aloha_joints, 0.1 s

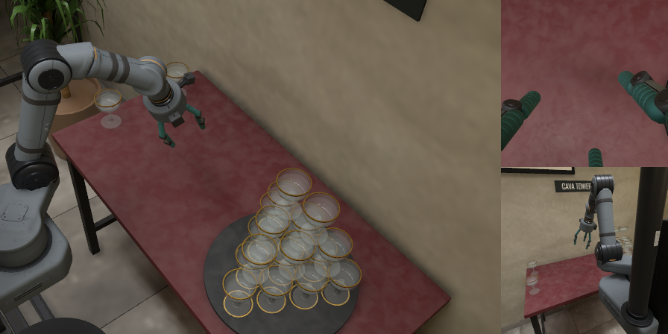R joints -44 59 10 110 9 46 91, 587 68 290, 41 12 -91, 71 -67 22, 98. Torso joints 713. Base. Camera -74 -862 1416, 48 46 -75, 76 -65 8
[-0.768, 1.027, 0.179, 1.926, 0.150, 0.803, 1.583, 0.77, 0.713, 0.000, 0.000, 0.000]

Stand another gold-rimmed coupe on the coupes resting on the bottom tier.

[-0.872, 0.997, 0.211, 1.953, 0.135, 0.715, 1.726, 0.77, 0.713, 0.000, 0.000, 0.000]
